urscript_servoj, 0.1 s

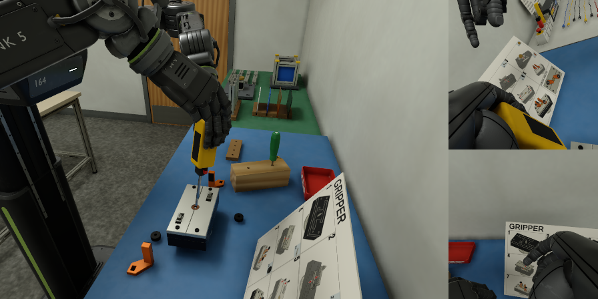R joints 76 59 -59 109 75 -70 82, 560 -193 405, 4 62 -78, 93 -31 -20, 44, tips 13 1 104, 12 78 105, 5 37 62, -8 34 55, -18 33 50. L joints 93 14 -97 86 83 -43 29, 535 -121 301, -8 -14 -99, -64 77 -6, 36, tips 14 -14 104, 18 -63 105, 3 -63 106, -10 -62 102, -23 -58 92. Torso joints 877. Base. Camera 653 -596 570, -13 85 -51, 99 16 3
servoj([1.3251, 1.0349, -1.0301, 1.9015, 1.3049, -1.2261, 1.4335]) # right
rq_move(115) # right
set_thumb([0.013, 0.001, 0.104]) # right
set_index([0.012, 0.078, 0.105]) # right
set_middle([0.005, 0.037, 0.062]) # right
set_ring([-0.008, 0.034, 0.055]) # right
set_little([-0.018, 0.033, 0.050]) # right
servoj([1.6281, 0.2379, -1.7010, 1.4978, 1.4515, -0.7551, 0.5148]) # left
rq_move(141) # left
set_thumb([0.014, -0.014, 0.104]) # left
set_index([0.018, -0.063, 0.105]) # left
set_middle([0.003, -0.063, 0.106]) # left
set_ring([-0.010, -0.062, 0.102]) # left
set_little([-0.023, -0.058, 0.092]) # left
set_torso([0.877])
set_base([0.000, 0.000, 0.0000])

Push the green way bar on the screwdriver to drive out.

servoj([1.3688, 1.1143, -0.9778, 1.8069, 1.4430, -1.2676, 1.2627]) # right
rq_move(114) # right
set_thumb([0.012, 0.000, 0.104]) # right
set_little([-0.017, 0.033, 0.049]) # right
servoj([1.6241, 0.0194, -1.7011, 1.3065, 1.5180, -0.8190, 0.2248]) # left
rq_move(187) # left
set_thumb([0.016, -0.047, 0.093]) # left
set_index([0.017, -0.045, 0.101]) # left
set_middle([0.004, -0.051, 0.102]) # left
set_ring([-0.010, -0.058, 0.102]) # left
set_base([0.000, 0.000, 0.0001])
